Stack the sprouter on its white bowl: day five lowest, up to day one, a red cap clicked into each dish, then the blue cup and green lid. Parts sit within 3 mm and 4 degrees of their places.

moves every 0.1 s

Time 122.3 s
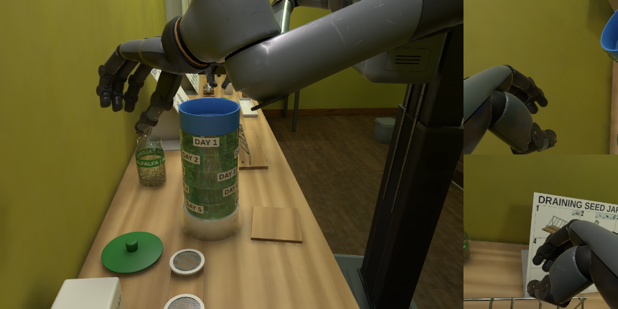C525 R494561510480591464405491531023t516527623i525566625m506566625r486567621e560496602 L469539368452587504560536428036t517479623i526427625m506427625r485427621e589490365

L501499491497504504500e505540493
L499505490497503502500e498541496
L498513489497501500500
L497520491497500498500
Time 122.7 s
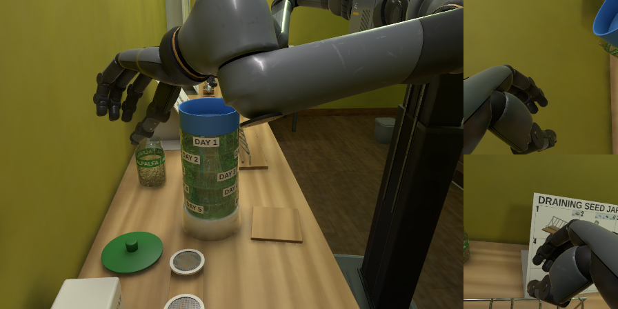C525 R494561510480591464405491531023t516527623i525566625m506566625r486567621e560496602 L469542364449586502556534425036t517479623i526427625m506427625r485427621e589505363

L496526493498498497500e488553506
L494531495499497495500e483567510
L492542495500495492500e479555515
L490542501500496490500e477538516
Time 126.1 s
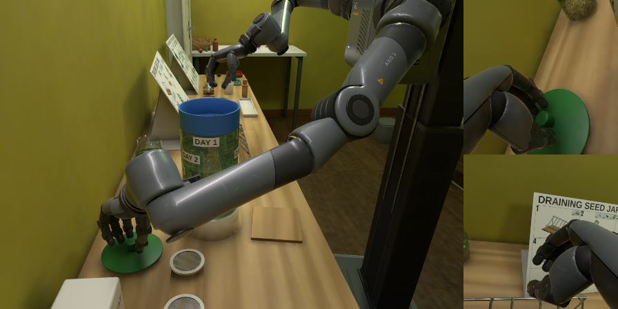C525 R494561511480591464405491531023t516527623i525566625m506566625r486567621e560496602 L456608383493600500573505432026t517475623i525432625m506432625r485432621e554547393

Lt500490498i500505499m500503499r501506500
Lt500501501i500502500m500502500r500501500
Lt501494498i499507498m500504499r500503500
Lt502479493i499517495m500510497r501507500
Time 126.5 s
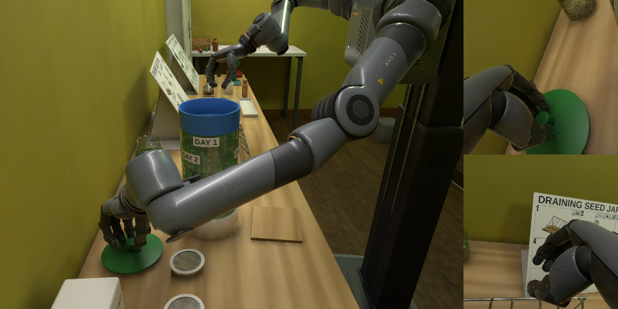C525 R494561510480591464405491531023t516527623i525566625m506566625r486567621e560496602 L456608383493600500573505432017t517471623i525437625m506437625r486437621e554547393

Lt503472489i499518494m500510496
Lt503475491i499515495m500508497
Lt503476491r500502500
Lt503478492i499514495
Lt503480493i499513495
Lt503482494i499512496m500507497
Lt503483495
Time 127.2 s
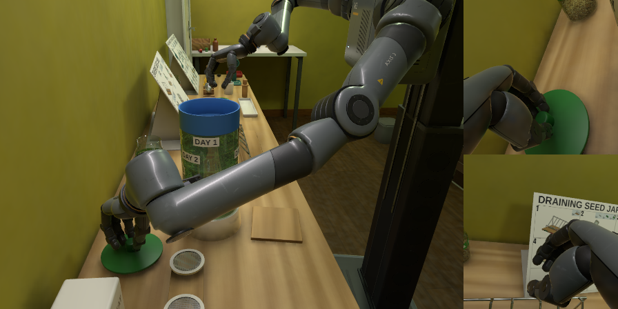C525 R494561510480591464405491531023t516527623i525566625m506566625r486567621e560496602 L456608383493600500573505432015t516469623i525438625m506437625r487443621e554547393

Lt503484495i499511497m500506498
L501494500t503485496i499510497
L500484500
L500471499t502486496
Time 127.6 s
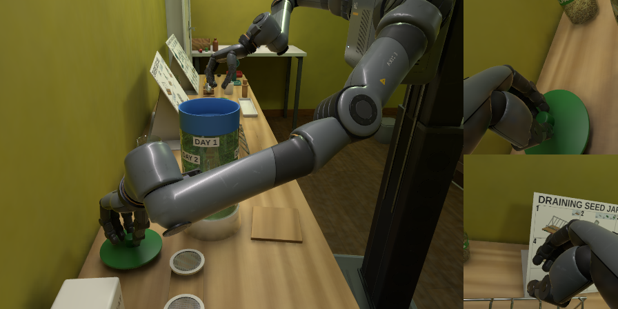C525 R494561510480591464405491531023t516527623i525566625m506566625r486567621e560496602 L456604383493600500573505432015t517469623i525438625m506437625r487443621e555547392

L500460499t502487496i499509497m500505498
L500452500500499500500e505494490
L500449500t502486496
L500447500t502484495i499510497m500506498
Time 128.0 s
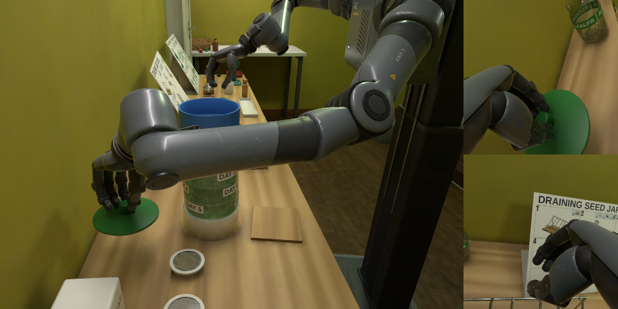C525 R494561510480591464405491531023t516527623i525566625m506566625r486567621e560496602 L456583383492600499574505433015t517470623i525438625m506437625r487443621e558544387

L500447500t502483494i499511496
L500447500
L500448500
L502448502t503482494
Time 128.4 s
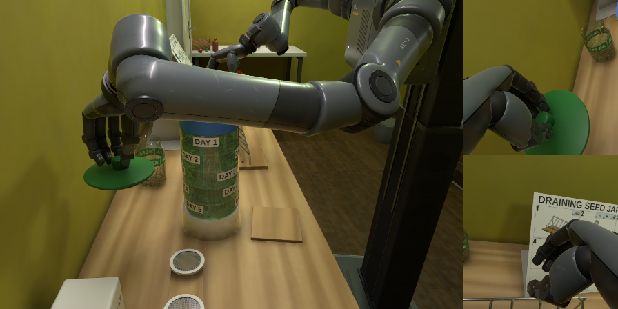C525 R494561510480591464405491531023t516527623i525566625m506566625r486567621e560496602 L456560383492600499574505433015t517469623i525438625m506437625r487443621e557536383

L507449505t503481494i499512496m500507497e497486495
L515452510i499513496
L523457515
L530466520
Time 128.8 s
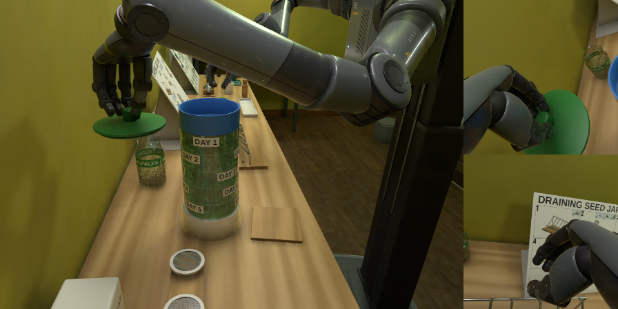C525 R494561511480591464405491531023t516527623i525566625m506566625r486567621e560496602 L464540388492600499574505433015t517469623i525438625m506437625r487443621e558532379

L535472524
L539479526
L541486528t503482494i499512496e523512493
L541493528e523515496
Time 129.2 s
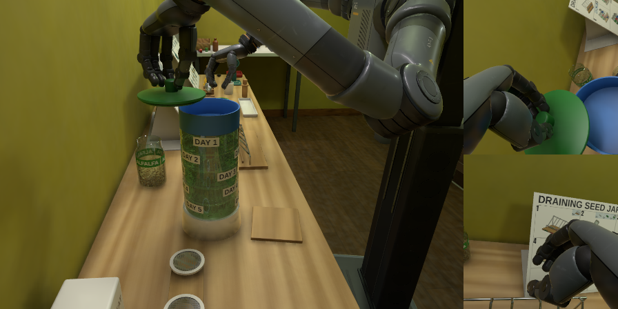C525 R494561510480591464405491531023t516527623i525566625m506566625r486567621e560496602 L481532400492600499574505433015t517469623i525438625m506437625r487443621e568535375

L539500527t503483495i499511496
L533505523
L525508517
L515506511t502483495m500506498
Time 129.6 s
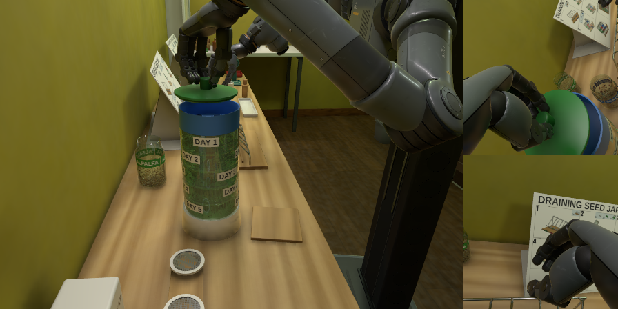C525 R494561511480591464405491531023t516527623i525566625m506566625r486567621e560496602 L494534409492600499574505433015t517470623i525438625m506438624r487443621e578541374

L506503505
hold
hold
hold
hold
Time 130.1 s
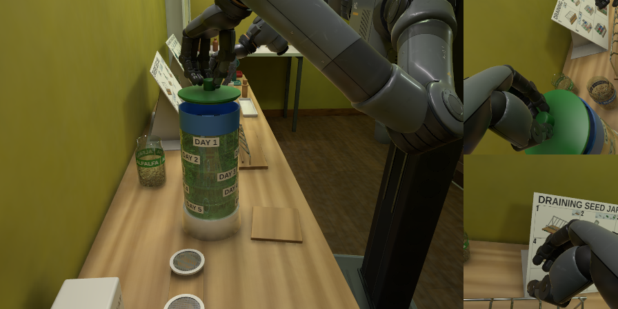C525 R494561510480591464405491531023t516527623i525566625m506566625r486567621e560496602 L495534410493600500574505432015t517470623i525438625m506438625r487443621e579542374

L499503502497500497500
L497506504495500494500
L497508504497499495500t503484495i499510497
L499508502
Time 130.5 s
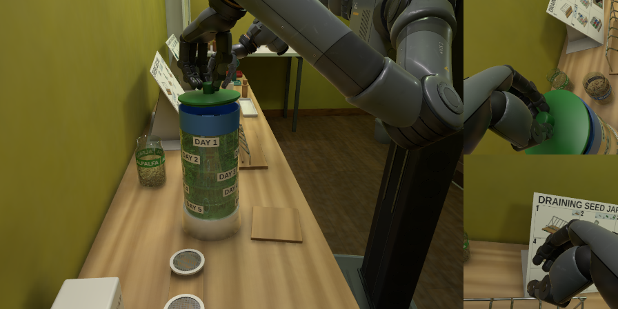C525 R494561511480591464405491531023t516527623i525566625m506566625r486567621e560496602 L494537411499600495574498433015t517470623i525438625m506438625r487443621e577539374

L500507501
L500505501
L500504500501500502500
L500504499502500503500
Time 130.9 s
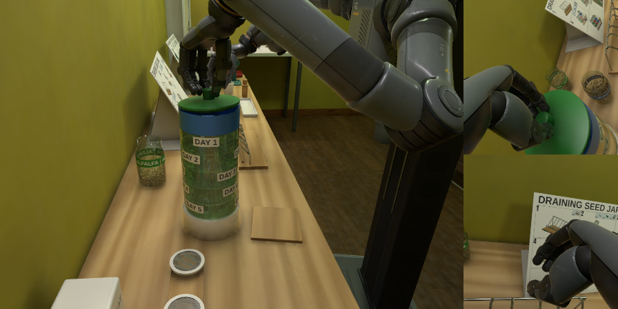C525 R494561510480591464405491531023t516527623i525566625m506566625r486567621e560496602 L494539411498600496574499433015t517469623i525438625m506438625r487443621e578541374

L501505499503500503500
L502505498503500503500
L502504498502500502500
hold
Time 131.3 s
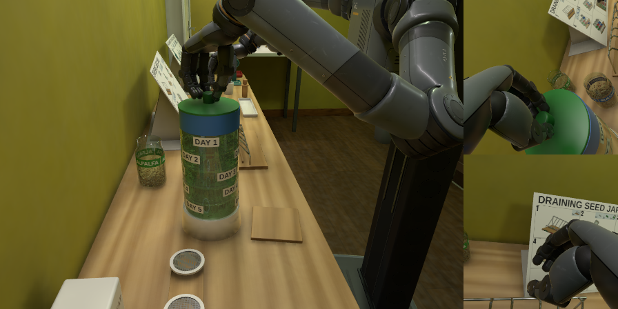C525 R494561511480591464405491531023t516527623i525566625m506566625r486567621e560496602 L494541410494600500574505433015t517469623i525438625m506438625r487443621e581544375

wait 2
Lt501492498i500505498m500503499
Lt500499500i500500501m500500501
Lt500501500i500499500m500499500r500499500
Lt500502500i500498500m500498500r500498500
Li500498499m500498499r500497500
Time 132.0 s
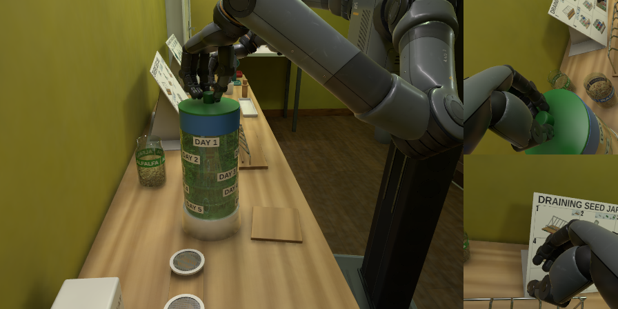C525 R494561511480591464405491531023t516527623i525566625m506566625r486567621e560496602 L494541410494600500574505433019t517471623i525436625m506436625r486443621e581544375

Lt500503500i500497500m500497500r500496500
Lt500505500i501494500m500494500r499490500
Lr499490500
Lr499492500
